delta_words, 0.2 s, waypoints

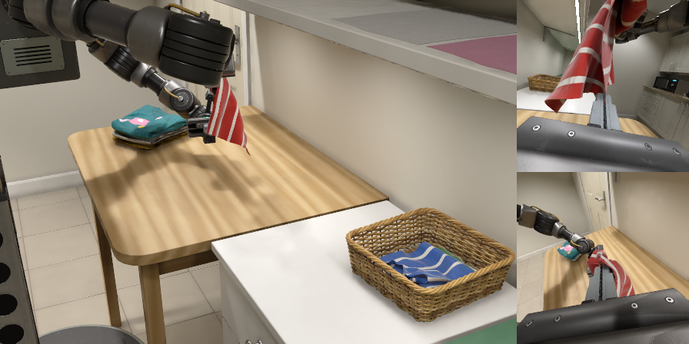R -120 366 1409, -4 44 90, 100 -6 7, 2. L -130 525 1454, 21 -19 -96, -98 0 -22, 2. Camera 691, -1 40 91, 100 2 0

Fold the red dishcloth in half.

R near 1 tipaway 0 close 2 L left 1 up 1 away 1 tipaway 1 close 2
